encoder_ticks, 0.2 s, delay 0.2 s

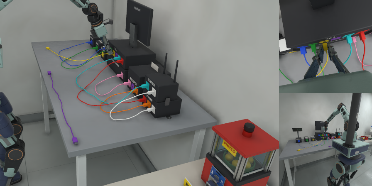R joints 22 44 30 91 -39 28 26, 692 -11 991, 43 1 -90, 2 -100 -1, 17. Torso joints 418. Base. Camera 163 -1550 1547, 40 80 -46, 91 -41 8
2302,2544,2387,3087,1600,2366,2346,17,418,0,0,2048

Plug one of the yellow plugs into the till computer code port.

2293,2557,2381,3065,1594,2361,2347,0,418,0,0,2048
